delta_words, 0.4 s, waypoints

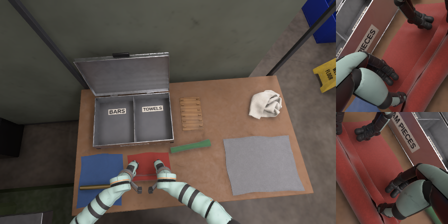R -38 1017 63, 6 99 -16, -36 17 92, 21, tips 13 22 105, 18 56 106, 4 57 105. L -163 1018 56, -3 99 -16, -19 -17 -97, 23, tips 12 -21 104, 18 -57 105, 3 -58 105. Base. Camera 1891, 0 94 35, 100 0 0

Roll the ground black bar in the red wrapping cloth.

R up 18 away 9 tipaway 2 tipleft 1 open 18t500490499i500510499m500509499 L left 2 up 18 away 9 tipaway 2 open 21t500511500i500489500m500489500 B500500500
